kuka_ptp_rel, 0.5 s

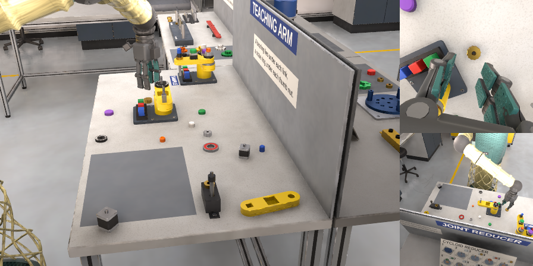R joints 109 -5 63 84 -66 -65 -62, 679 287 89, 0 0 -100, 62 78 0, 46. Torso joints 659. Base. Camera 699 -1199 652, 9 88 -47, 99 -12 -2

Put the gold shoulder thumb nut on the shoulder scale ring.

PTP_REL {A1 -2.94, A2 -2.06, A3 -0.44, A4 -1.68, A5 -1.85, A6 1.01, A7 -6.90}
